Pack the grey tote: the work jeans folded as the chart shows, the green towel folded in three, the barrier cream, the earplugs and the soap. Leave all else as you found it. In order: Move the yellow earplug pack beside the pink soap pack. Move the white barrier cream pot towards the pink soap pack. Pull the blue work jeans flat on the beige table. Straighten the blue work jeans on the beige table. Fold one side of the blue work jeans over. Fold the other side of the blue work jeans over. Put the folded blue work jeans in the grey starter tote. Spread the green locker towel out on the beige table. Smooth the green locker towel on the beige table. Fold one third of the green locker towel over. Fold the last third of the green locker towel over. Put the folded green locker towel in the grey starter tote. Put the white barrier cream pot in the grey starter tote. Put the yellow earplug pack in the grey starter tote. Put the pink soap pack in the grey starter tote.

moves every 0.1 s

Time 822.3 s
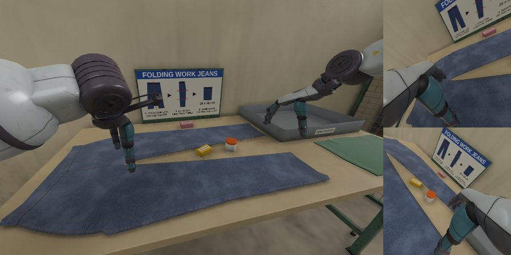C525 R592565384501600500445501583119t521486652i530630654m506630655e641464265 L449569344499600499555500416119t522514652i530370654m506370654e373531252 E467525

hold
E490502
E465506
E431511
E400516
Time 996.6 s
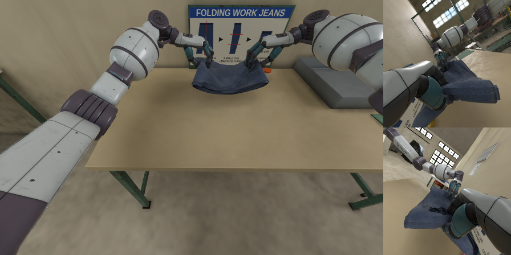C549 R574586418459591500409459503013t522545652i529578654m506578654e620547312 L513585420541591501409541496013t521455652i530422654m505421654e428575323 E500549

B500496500
B501493500
B501491500
B501489500
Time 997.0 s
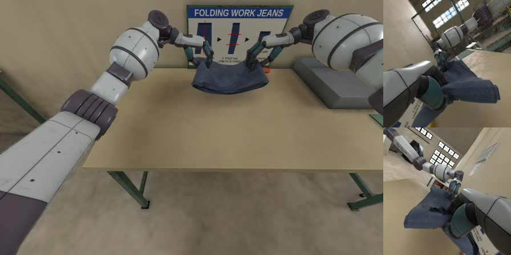C549 R574586418459591500409459503013t522545652i529578654m506578654e619547312 L513585420541591501409541496013t521455652i530422654m505421654e427575323 E500549

B501488500
B501486500
B501484500
B501482500
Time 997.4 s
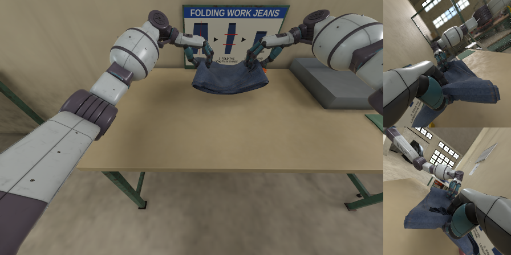C549 R574586418459591500409459503013t522545652i529578654m506578654e620547312 L513585420541591501409541496013t521455652i530422654m505421654e428575323 E500549

B501481500
B502479500
B502477500
B502475500
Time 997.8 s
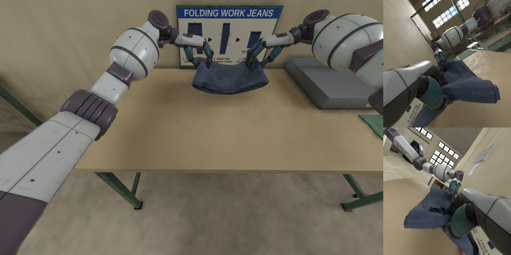C549 R574586418459591500409459503013t522545652i529578654m506578654e618547312 L513585420541591501409541496013t521455652i530422654m505421654e427575323 E500549

B502474500
B502472499
B502471499
B502470500
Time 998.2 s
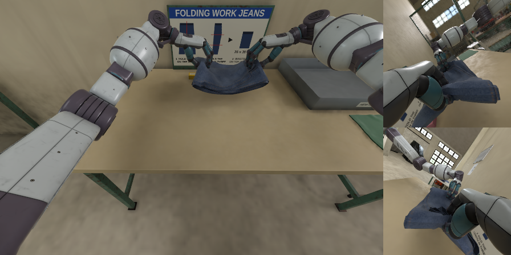C549 R574586418459591500409459503013t522545652i529578654m506578654e618547312 L513585420541591501409541496013t521455652i530422654m505421654e426575323 E500549

B502468500
B502467500
B503466500
B503465500
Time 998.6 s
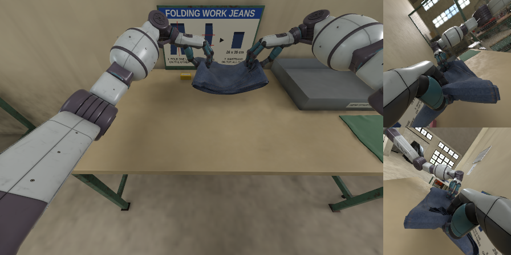C549 R574586418459591501409459503013t522545652i529578654m506578654e618547312 L513585420541591501409541496013t521455652i530422654m505421654e426575323 E500549

B503463500
B503462500
B503461500
B503461500
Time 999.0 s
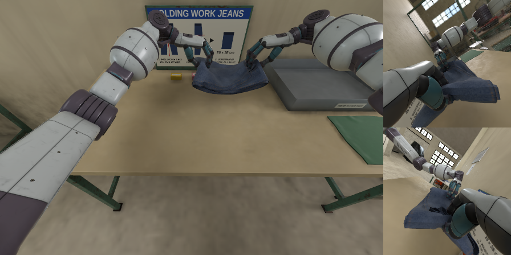C549 R574586418459591500409459503013t522545652i529578654m506578654e617547312 L513585420541591501409541496013t521455652i530422654m505421654e426575323 E500549

B503460500
B503459500
B503459500
B503458500
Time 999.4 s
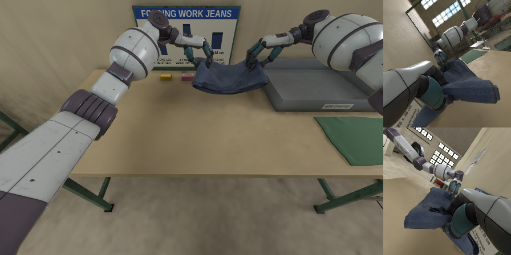C549 R574586418459591500409459503013t522545652i529578654m506578654e617547312 L513585420541591501409541496013t521455652i530422654m505421654e425575323 E500549

B503458499
B503458499
B503457500
B503457500
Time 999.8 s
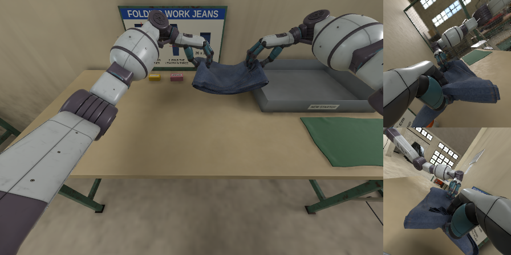C549 R574586418459591500409459503013t522545652i529578654m506578654e617547312 L513585420541591501409541496013t521455652i530422654m505421654e426575323 E500549

B503457500
B503457500
B503457500
B503458500
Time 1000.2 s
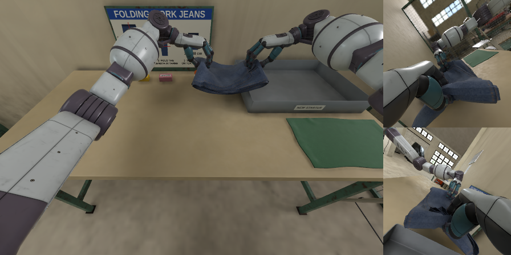C549 R574586418459591500409459503013t522545652i529578654m506578654e617547312 L513585420541591501409541496013t521455652i530422654m505421654e425575323 E500549

B503458500
B504458500
B504458500
B503459499
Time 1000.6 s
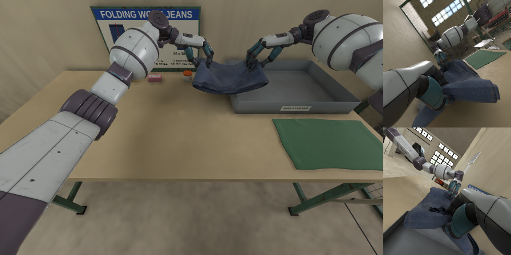C549 R574586418459591500409459503013t522545652i529578654m506578654e617547312 L513585420541591501409541496013t521455652i530422654m505421654e425575323 E500549

B502460500
R500498499 B503461500
B503461500
B503462499
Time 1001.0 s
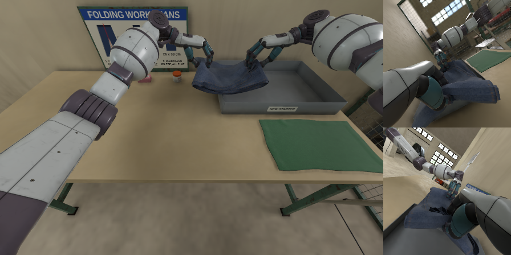C549 R574586418459591501409459503013t522545652i529578654m506578654e620547312 L513585420541591501409541496013t521455652i530422654m505421654e428575323 E500549

B503463500
B503465500
B502466500
B502467500
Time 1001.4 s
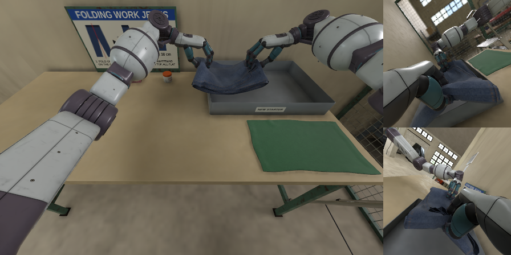C549 R574586418459591500409459503013t522545652i529578654m506578654e618547312 L513585420541591501409541496013t521455652i530422654m505421654e426575323 E500549

B502467500
B503469500
B502470500
B502472500
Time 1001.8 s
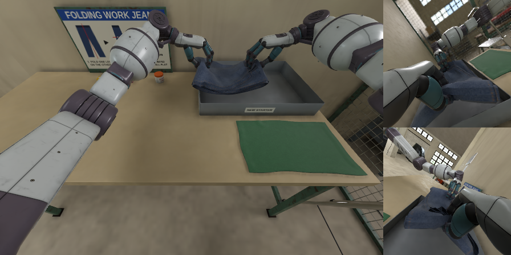C549 R574586418459591500409459503013t522545652i529578654m506578654e618547312 L513585420541591501409541496013t521455652i530422654m505421654e426575323 E500549

B502474500
B502476500
B502477500
B502478500
